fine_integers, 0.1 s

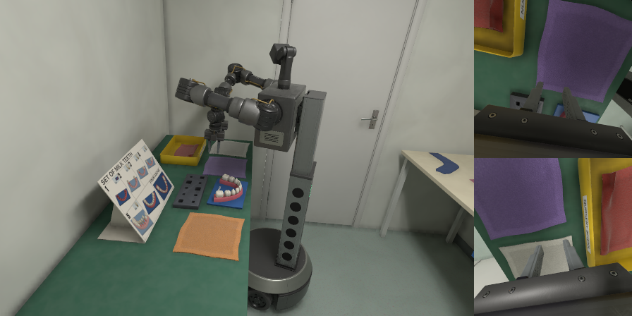R 450 -109 928, 4 1 -100, 96 28 4, 39. L 395 74 928, 3 1 -100, -96 -27 -4, 38. Base. Camera -216 1431 1588, 29 -86 -43, -94 -35 6
44951,-10940,92842,18675,24886,493,3906,39546,7354,92845,-24861,18753,-342,3836,0,0,0

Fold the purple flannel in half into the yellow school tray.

42775,-10294,90526,18729,24979,340,3906,37425,7867,90531,-24884,18772,-210,3836,-7,0,-4
